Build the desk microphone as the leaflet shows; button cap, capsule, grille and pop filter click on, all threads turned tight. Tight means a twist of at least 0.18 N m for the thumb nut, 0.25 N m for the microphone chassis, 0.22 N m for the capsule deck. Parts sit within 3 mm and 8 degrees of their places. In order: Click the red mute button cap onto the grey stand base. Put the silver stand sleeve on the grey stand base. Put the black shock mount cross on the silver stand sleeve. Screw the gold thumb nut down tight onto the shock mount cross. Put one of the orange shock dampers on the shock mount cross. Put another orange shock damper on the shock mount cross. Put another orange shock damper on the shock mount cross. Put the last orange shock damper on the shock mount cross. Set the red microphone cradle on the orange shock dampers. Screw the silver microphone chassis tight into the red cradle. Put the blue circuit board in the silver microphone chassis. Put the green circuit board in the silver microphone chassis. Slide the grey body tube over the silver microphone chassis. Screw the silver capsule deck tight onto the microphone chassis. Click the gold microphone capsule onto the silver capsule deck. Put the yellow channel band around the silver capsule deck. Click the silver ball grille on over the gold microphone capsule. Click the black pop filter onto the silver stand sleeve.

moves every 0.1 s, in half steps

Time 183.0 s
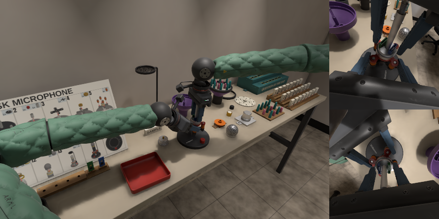C532 R538617423500600500461500592044e662542407 L535625421566557549560500420066e397580321

R500496498502398500500
R502498498502394500500
R500498498500392500500e495532512
R500498498500392500500
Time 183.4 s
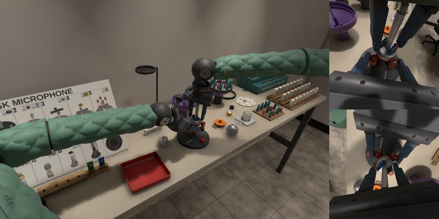C532 R538617423500600500408500539044e663548408 L535625421566557549560500420066e397580321

R500498498500394500500e493526510
R502496498500394500500
R502496498500394500500
R500498498500396500500e491530511
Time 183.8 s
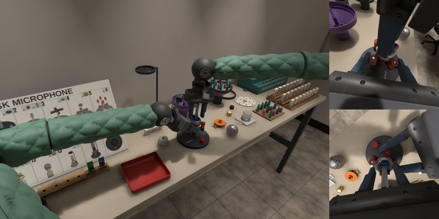C532 R538617423500600500407500463044e663552410 L535625421566557549560500420066e397580321

R500498498500394500500
R500498498502394500500e494524508
R502498498500392500500
R502496498500392500500
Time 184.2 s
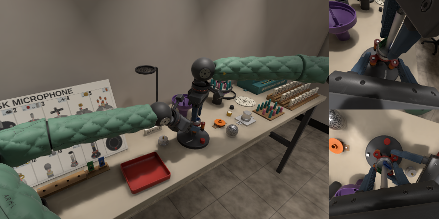C532 R538617423500600500451500413044e663556411 L535625421566557549560500420066e397580321

R502498498500406500500e494522506
R500498498500430500494
R500496498500454500500
R500496498500480500500
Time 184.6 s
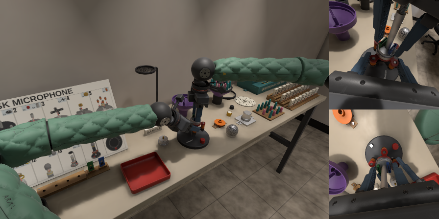C532 R538617423500600500511500401042e663559411 L535625421566557549560500420066e397580321

R502496498500496500494
hold
R500498498500502500494
hold
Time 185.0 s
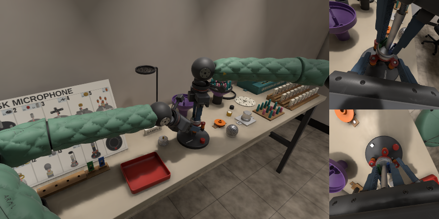C532 R538617423500600500515500401030e664559411 L535625421566557549560500420066e397580321

R500498498
hold
R500498498500512502494
R500498498500534502500
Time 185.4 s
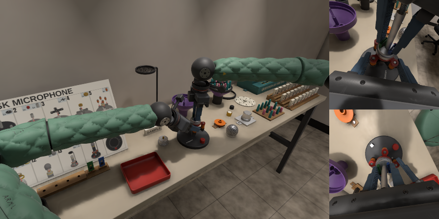C532 R538617423500600500514500401030e664559411 L535625421566557549560500420066e397580321

R500498498500562500500
R500498498500584500500e492488500
R500498498500600500500
R502498498502604500500
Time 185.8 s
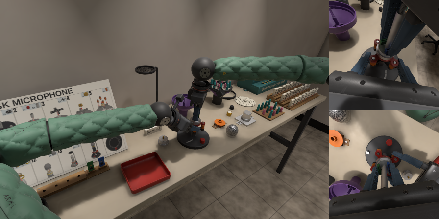C532 R538617423500600499456500410030e663556411 L535625421566557549560500420066e397579321

R500498498502602500500e494486498
R500498500500602500500
R500498500500602500500
R502498500500606500500e490486499
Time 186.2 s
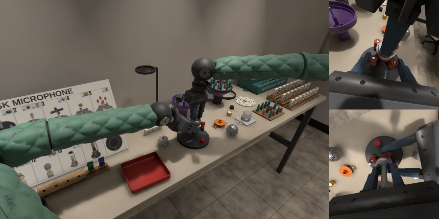C532 R538617423500600499407500464030e663552410 L535625421566557549560500420066e397580321

R502498498502606500500
R502498498502606500500
R502498500500604500500e488484499
R502498500500604500500
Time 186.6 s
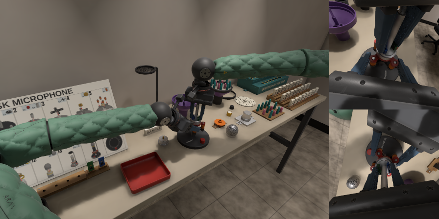C532 R538617423500600500408500540030e663547408 L535625421566557549560500420066e397580321

R502498498500590500500
R502498498500570500500
R502498500500546500500
hold
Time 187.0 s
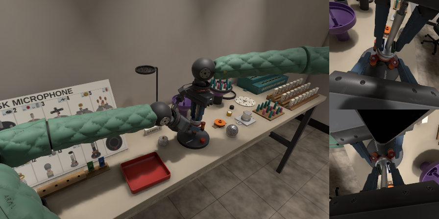C532 R538617423500600500439500580030e663545407 L535625421566557549559500419066e397580321

hold
R502498500500504500514 L500496498500496500519
hold
hold
